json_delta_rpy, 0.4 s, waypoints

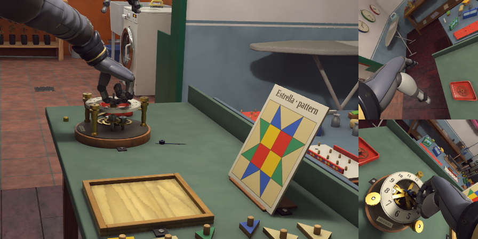R 456 -339 892, 0 0 -100, 98 -19 0, 0, tips 17 39 106, 19 51 108, 7 43 70, -10 40 62, -21 39 56. L 631 -24 1109, 0 0 -100, -100 0 0, 96, tips 15 12 123, 21 -106 124, 4 -106 125, -13 -107 122, -28 -104 102. Base. Camera -137 -1465 1230, 55 79 -28, 83 -56 5

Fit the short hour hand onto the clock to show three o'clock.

{"right": {"position": {"x": -2.0, "y": 1.0, "z": -7.2}, "rotation": {"roll": 0.1, "pitch": -0.1, "yaw": -4.3}, "thumb": {"thumb_x": 0.7, "thumb_y": 4.5, "thumb_z": -2.6}, "index": {"index_x": 0.7, "index_y": -3.7, "index_z": -2.4}, "middle": {"middle_x": 0.0, "middle_y": -0.1, "middle_z": -1.2}, "ring": {"ring_x": -0.1, "ring_y": 0.6, "ring_z": -1.2}, "little": {"little_x": 0.0, "little_y": 1.0, "little_z": -1.0}}, "left": {"position": {"x": 0.1, "y": 0.1, "z": -0.1}}}
